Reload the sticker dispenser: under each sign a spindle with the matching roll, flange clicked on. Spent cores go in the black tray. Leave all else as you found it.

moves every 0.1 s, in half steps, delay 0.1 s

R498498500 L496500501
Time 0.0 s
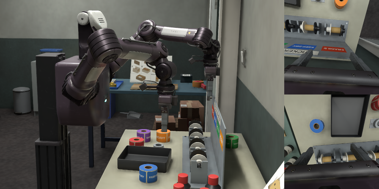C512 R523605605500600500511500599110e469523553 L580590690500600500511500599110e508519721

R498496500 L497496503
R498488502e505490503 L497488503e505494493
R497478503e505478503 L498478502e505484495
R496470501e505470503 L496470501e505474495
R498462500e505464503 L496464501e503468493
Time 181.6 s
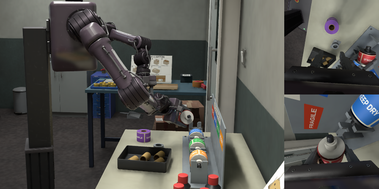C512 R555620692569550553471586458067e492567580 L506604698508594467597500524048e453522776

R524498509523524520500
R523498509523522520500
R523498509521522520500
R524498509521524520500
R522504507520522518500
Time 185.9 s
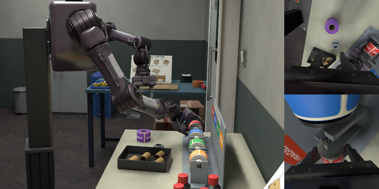C512 R568635697569557544433574508082e485575599 L506604698508594467597500524048e453522776

R469474478
R455462471
R442454461e486496437
R436448459
R441450462
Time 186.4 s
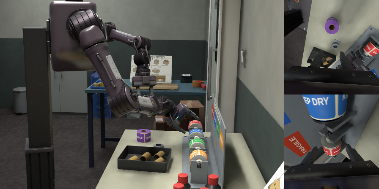C512 R558627690569557544433574508082e482575587 L505604698508594467597500524048e453522776

R450458468
R465472479 L500500498
R479484488
R490492494
hold
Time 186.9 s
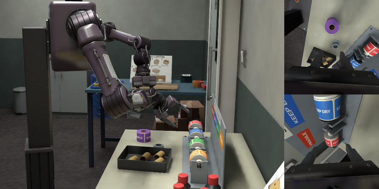C512 R547618683569557544433574508082e478574575 L506604698508594467597500524048e454522776

R498498498
hold
hold
hold
hold
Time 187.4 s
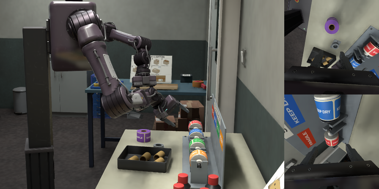C512 R546618683569557544433574508082e478574575 L506604698508594467597500524048e454522776

hold
hold
hold
hold
hold
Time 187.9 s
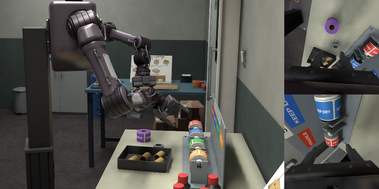C512 R546618683569557544433574508082e478574575 L506604698508594467597500524048e454522776

done
